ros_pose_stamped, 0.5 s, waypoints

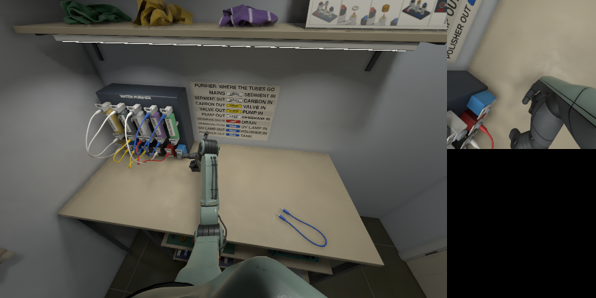R 585 -428 117, 89 24 -40, -31 -34 -89, 41, tips 19 15 142, 19 98 143, 8 52 89, -14 48 80. Base. Head -54 43. Camera 79 -68 756, 43 -59 -68, -81 -59 0
pose: {position: {x: 0.5854, y: -0.4276, z: 0.1166}, orientation: {x: -0.722, y: 0.420, z: -0.386, w: 0.391}}
gripper: {position: 0.0410}
thumb: {thumb_x: 0.0194, thumb_y: 0.0148, thumb_z: 0.1418}
index: {index_x: 0.0192, index_y: 0.0978, index_z: 0.1432}
middle: {middle_x: 0.0083, middle_y: 0.0520, middle_z: 0.0895}
ring: {ring_x: -0.0136, ring_y: 0.0483, ring_z: 0.0798}
base: {forward: 0.0000, left: 0.0000, turn_left: 0.000}
head: {pan: -0.944, tilt: 0.749}

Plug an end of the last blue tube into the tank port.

pose: {position: {x: 0.3930, y: -0.4486, z: 0.0903}, orientation: {x: -0.840, y: 0.327, z: -0.336, w: 0.271}}
gripper: {position: 0.0409}
thumb: {thumb_x: 0.0193, thumb_y: 0.0147, thumb_z: 0.1418}
index: {index_x: 0.0199, index_y: 0.0980, index_z: 0.1432}
middle: {middle_x: 0.0083, middle_y: 0.0520, middle_z: 0.0896}
ring: {ring_x: -0.0136, ring_y: 0.0483, ring_z: 0.0799}
